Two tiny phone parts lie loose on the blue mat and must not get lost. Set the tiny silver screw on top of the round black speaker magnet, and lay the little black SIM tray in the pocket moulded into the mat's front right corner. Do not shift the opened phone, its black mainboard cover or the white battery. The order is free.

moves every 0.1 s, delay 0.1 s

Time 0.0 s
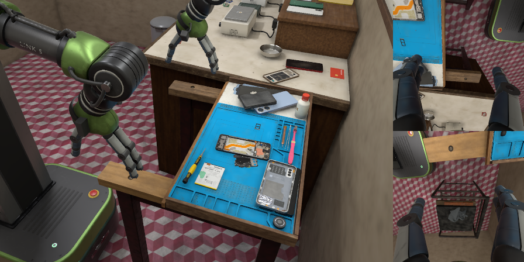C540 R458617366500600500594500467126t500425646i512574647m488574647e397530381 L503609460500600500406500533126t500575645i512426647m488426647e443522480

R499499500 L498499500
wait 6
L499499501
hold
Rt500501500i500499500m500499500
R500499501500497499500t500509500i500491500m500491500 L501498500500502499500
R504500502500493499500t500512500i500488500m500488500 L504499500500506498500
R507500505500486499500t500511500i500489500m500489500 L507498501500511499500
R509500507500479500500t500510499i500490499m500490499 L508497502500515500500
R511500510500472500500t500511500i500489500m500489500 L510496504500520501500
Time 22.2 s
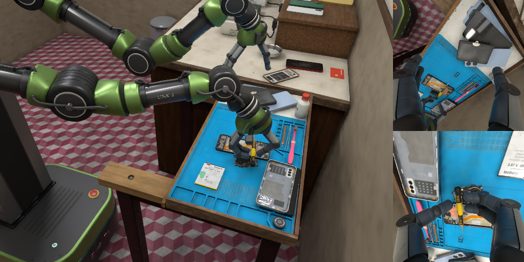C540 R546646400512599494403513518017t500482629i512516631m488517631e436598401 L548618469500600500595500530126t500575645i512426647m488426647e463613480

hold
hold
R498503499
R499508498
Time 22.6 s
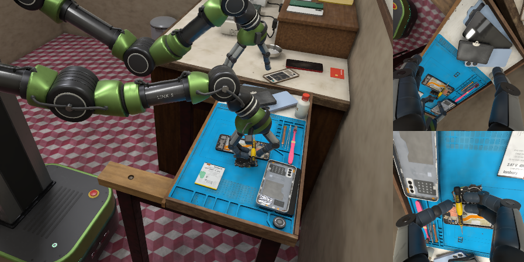C540 R546647400512599494403513518017t500482629i512516631m488517631e435598401 L548618469500600500595500530126t500575645i512426647m488426647e463613480

R499511498
R499512498
R499511499501499499500
R499509499
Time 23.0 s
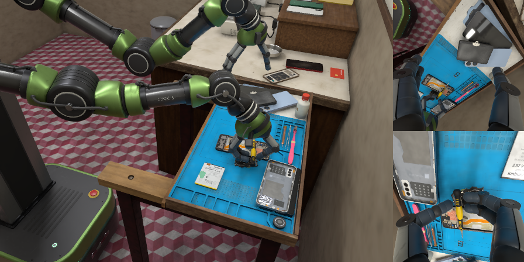C540 R547650400512599494403513518017t500482629i512516631m488517631e436597401 L548618469500600500595500530126t500575645i512426647m488426647e463613480

R498506499
R498503499500500500500
hold
hold
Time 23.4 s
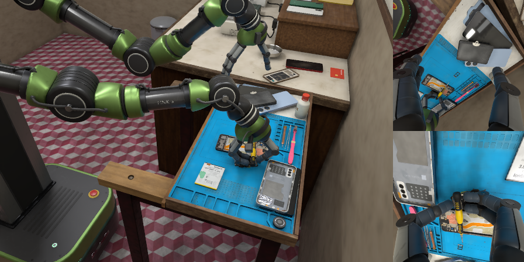C540 R547652400512599495402513518017t500482629i512516631m488517631e436597400 L548618469500600500595500530126t500575645i512426647m488426647e463613480

hold
hold
Rt500504500i500496500m500496500
Rt500505500i500495500m500495500
Ri500495500m500495500
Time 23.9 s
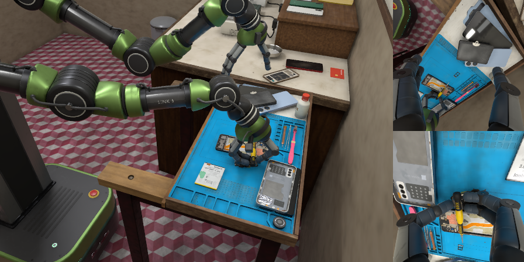C540 R547652400512599495402513518012t500485629i512514631m488514631e436597400 L548618469500600500595500530126t500575645i512426647m488426647e463613480

Rt500505500i500495500m500495500
Rt500501500i500495500m500495500
Ri500499500m500499500
Rt500504497i500497498m500497498
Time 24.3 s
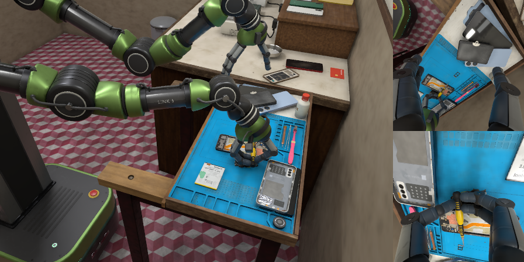C540 R547652400512599495402513518007t500487630i512510631m488511632e436597400 L548618469500600500595500530126t500575645i512426647m488426647e463613480

Rt500509494i500495496m500495496
R497498500t500511493i500493495m500493495
R497494500t500508495i500494497
R497489500t500506497i500496499m500495497
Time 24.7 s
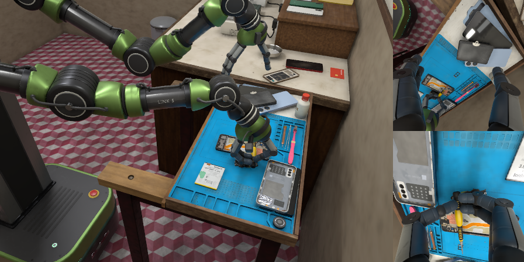C540 R547652400512599495402513518000t500491627i512505627m488509630e436597400 L548618469500600500595500530126t500575645i512426647m488426647e463613480

R497482499t500505498m500494497
R497476499i500499500m500493497
R495472500498500499500t500505498
R493472501496500499500i500498500m500492497
